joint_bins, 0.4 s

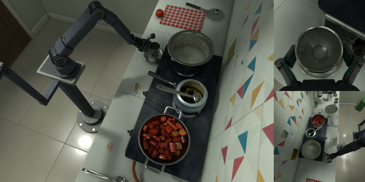R joints -48 53 -5 103 15 -20 -4, 543 389 64, 58 40 -71, 57 -82 0, 96. Camera 767 -422 1093, -20 41 -89, 94 35 -6

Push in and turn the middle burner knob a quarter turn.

127 106 129 148 128 130 129 255
